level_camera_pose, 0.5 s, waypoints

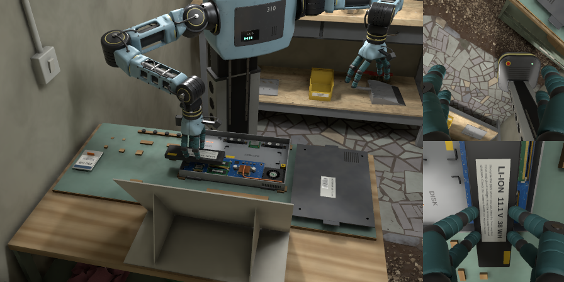R -80 839 1064, 0 100 0, -23 0 -97, 35, tips 18 -26 131, 19 26 131, -19 26 131, -19 -26 131. L 508 706 1264, 0 100 0, -93 0 -36, 112, tips 19 66 131, 19 -66 131, -19 -66 131, -19 66 131. Base. Camera 925, -2 60 80, 100 3 0
R480710516500600500477500403035t500500500i500500500m500500500r500500500 L627676566500600500407500464112t500500500i500500500m500500500r500500500 B500500500

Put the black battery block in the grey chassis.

R515712524500600500477500403021t500510497i500485495m500485496r500515496 L627677566
